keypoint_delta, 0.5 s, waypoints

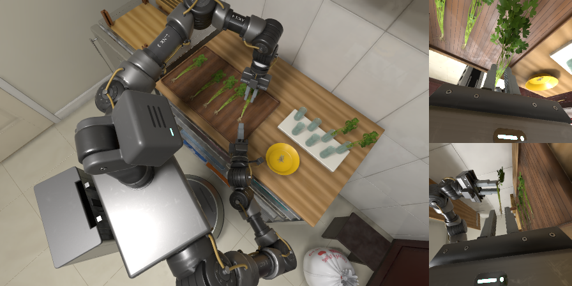R 113 800 379, 7 0 100, 0 100 0, 19. L 154 787 514, -15 93 -33, 91 0 -41, 18. Base. Camera 919, 0 93 36, 100 0 0

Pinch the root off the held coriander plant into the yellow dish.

R503497539500507501500498501 L500500501496501501504501498 B500500500
